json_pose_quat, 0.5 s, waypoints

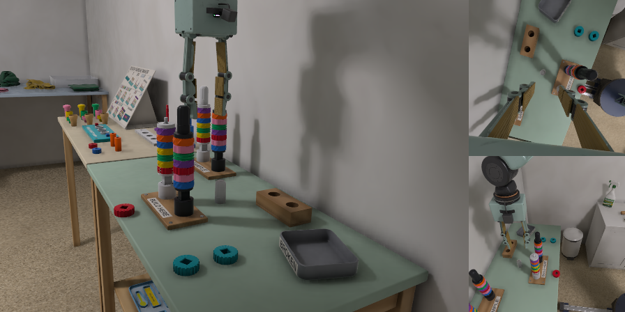R 949 -72 240, 1 0 -100, -99 -14 -1, 67. Camera 559 -885 377, 48 83 -27, 87 -49 3
{"arm": {"position": [0.949, -0.072, 0.240], "rotation": [0.004, -0.756, 0.654, -0.006], "gripper": 0.067}}

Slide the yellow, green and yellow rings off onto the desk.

{"arm": {"position": [0.869, -0.035, 0.232], "rotation": [0.002, -0.715, 0.699, 0.000]}}
